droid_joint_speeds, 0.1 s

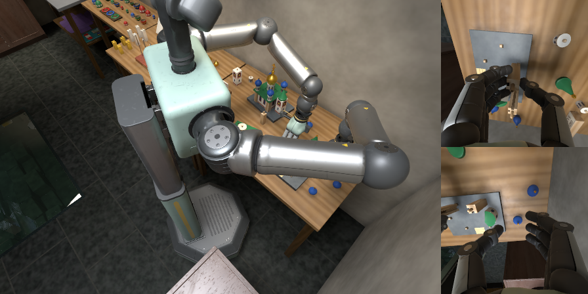R joints 103 40 -121 103 -66 5 -141, 523 -240 972, 1 0 -100, 36 -93 0, 39, tips 0 -29 145, 23 27 147, 0 28 147, -23 27 146. L joints 88 2 -110 83 -68 7 13, 472 -48 916, -11 -4 -99, 92 37 -12, 17, tips 0 16 144, 23 -12 145, 0 -18 147, -23 -12 145. Torso joints 831. Base. Camera -33 -574 1865, 16 54 -82, 93 -36 -5

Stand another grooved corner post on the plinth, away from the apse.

[0.00, 0.00, 0.00, 0.00, 0.00, 0.00, 0.00, 0.69, 0.000, 0.000, 0.000, 0.000, 0.000, 0.000, 0.000, 0.000, 0.000, 0.000, 0.000, 0.000, 0.00, -0.01, -0.02, 0.09, 0.00, -0.16, 0.13, 0.98, 0.000, 0.000, 0.000, 0.000, 0.000, 0.000, 0.000, 0.000, 0.000, 0.000, 0.000, 0.000, 0.000, 0.000, 0.000, 0.00]
